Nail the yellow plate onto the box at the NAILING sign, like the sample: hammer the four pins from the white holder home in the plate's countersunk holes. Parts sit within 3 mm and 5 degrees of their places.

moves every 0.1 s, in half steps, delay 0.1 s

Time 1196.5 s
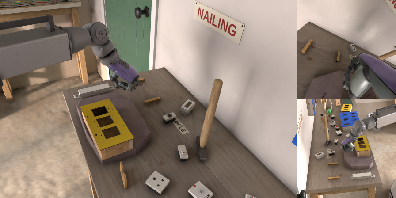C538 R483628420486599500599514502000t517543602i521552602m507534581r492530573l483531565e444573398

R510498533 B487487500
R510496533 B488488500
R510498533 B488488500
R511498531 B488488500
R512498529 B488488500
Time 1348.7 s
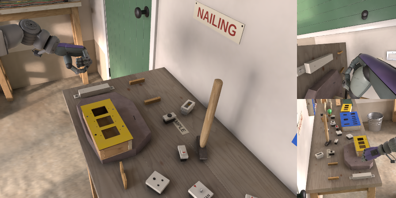C538 R445622437552571453571494570000t516543603i520552602m507534581r491530573l482531565e389581417

R482520512477506470500
R485522512477506470500
R486522510477506470500
R489524509477506470500
R488526507478506471500
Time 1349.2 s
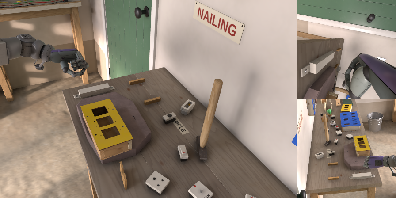C538 R441627440565545438573489568000t516543603i520552602m507534581r491530573l482531565e380596428

R491530506482506476500
R492534504488504482500
R496532502492502490500
R498526499
R501514498
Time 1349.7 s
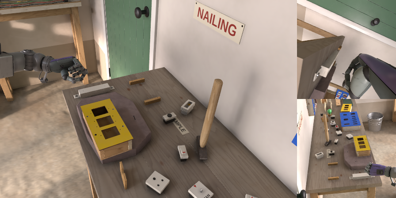C538 R440634442568526432573485567000t516543603i520552602m507534581r491530573l482531565e377612434

hold
R499500497
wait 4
R501504498
R501508498
R501514498
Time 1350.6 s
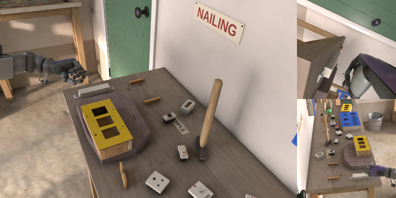C538 R440636442568526432573486567000t516543603i520552602m507534581r491530573l482531565e377614434

R499516497
R499518497
R501518498
R501518498
R501514498
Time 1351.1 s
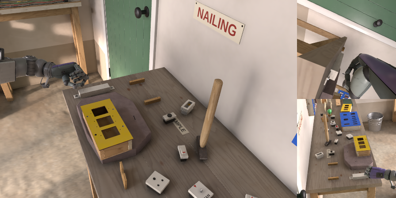C538 R440640442568526432573486567000t516543603i520552602m507534581r491530573l482531565e377618434

R499506497
hold
R499498497
hold
hold
R501498498
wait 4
R499498497
hold
R501498496
hold
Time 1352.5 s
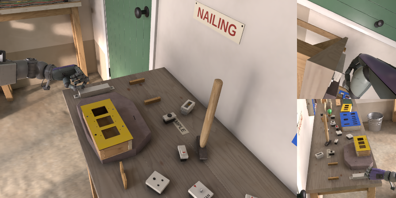C538 R440642442568526432573486567000t516543603i520552602m507534581r491530573l482531565e377620434

R499498497
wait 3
R499502497
hold
R501502498
hold
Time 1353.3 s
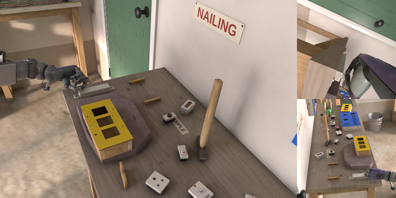C538 R440643441568526432573486567000t516543603i520552602m507534581r491530573l482531565e377620434

hold
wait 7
R499500497e499502502
hold
hold
hold
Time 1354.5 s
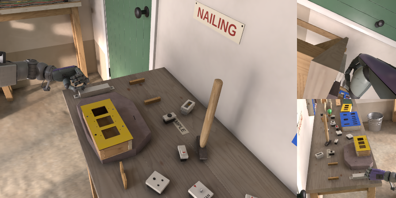C538 R440643441568526432573486567000t516543603i520552602m507534581r491530573l482531565e377621434

hold
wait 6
R500500500
hold
R499500497
hold
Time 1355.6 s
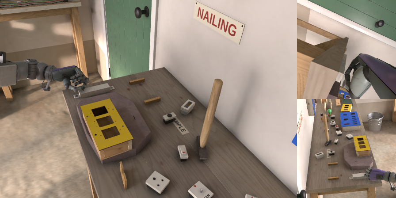C538 R440643442568526432573486567000t516543603i520552602m507534581r491530573l482531565e377621434

hold
hold
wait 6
R501500498
hold
hold
